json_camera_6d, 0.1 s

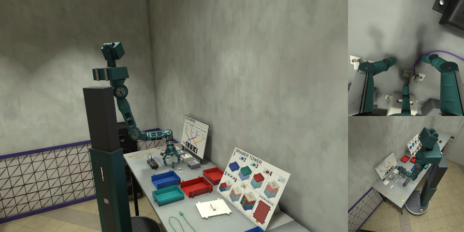R -15 384 1904, 8 96 25, -19 -23 95, 84, tips 0 -36 153, 42 24 154, -58 33 152. Base. Camera 825, -6 -97 -23
{"arm": {"position": [-0.015, 0.384, 1.904], "rotation": [-0.978, 0.122, -0.166, -0.191, -0.233, 0.953], "gripper": 0.084, "thumb": [0.000, -0.036, 0.153], "index": [0.042, 0.024, 0.154], "middle": [-0.058, 0.033, 0.152]}, "base": [0.000, 0.000, 0.000]}

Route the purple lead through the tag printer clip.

{"arm": {"position": [-0.014, 0.385, 1.904], "rotation": [-0.976, 0.146, -0.160, -0.192, -0.234, 0.953], "gripper": 0.083, "thumb": [0.000, -0.037, 0.150], "index": [0.040, 0.024, 0.155], "middle": [-0.058, 0.033, 0.152]}, "base": [0.000, 0.000, 0.000]}
